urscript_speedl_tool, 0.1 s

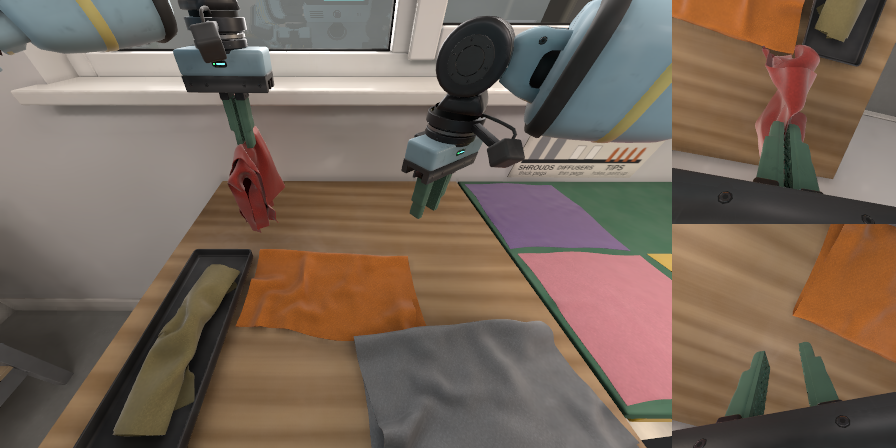R 153 243 316, -1 100 0, -82 -1 -57, 30. L -149 152 379, -1 100 0, -100 -1 0, 3. Base. Head 0 42. Camera 1148, 0 67 74, 100 0 0

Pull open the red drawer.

speedl(in_tool([0.000, 0.000, 0.000, 0.00, 0.00, 0.00]), a=5) # right
rq_move(186) # right
speedl(in_tool([0.000, 0.000, 0.000, 0.00, 0.00, 0.00]), a=5) # left
rq_move(255) # left
set_base([0.000, 0.000, 0.00])
set_head([0.00, 0.00])
